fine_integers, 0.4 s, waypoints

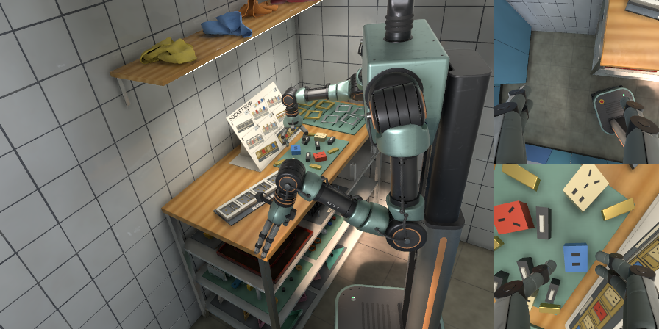R 420 -511 72, 0 1 -100, 99 16 0, 58, tips 0 -39 146, 12 36 147, -12 36 147. L 385 248 217, 29 0 -96, -35 -93 -11, 126, tips 0 75 145, 12 -74 147, -12 -74 147. Base. Camera 176 999 1011, 26 -79 -56, -97 -21 -15
41970,-51134,7223,-20286,-23871,-74,5776,0,-3913,14557,1151,3573,14659,-1152,3573,14659,38475,24753,21666,-29985,5666,-4515,12610,0,7514,14544,1152,-7408,14654,-1151,-7407,14653,0,0,0

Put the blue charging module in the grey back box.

41909,-51282,5993,-20597,-23691,-56,5516,0,-3681,14542,1152,3569,14625,-1151,3568,14625,38446,24778,21664,-29993,5665,-4511,12610,0,7516,14543,1152,-7410,14652,-1151,-7410,14652,-5,-4,2
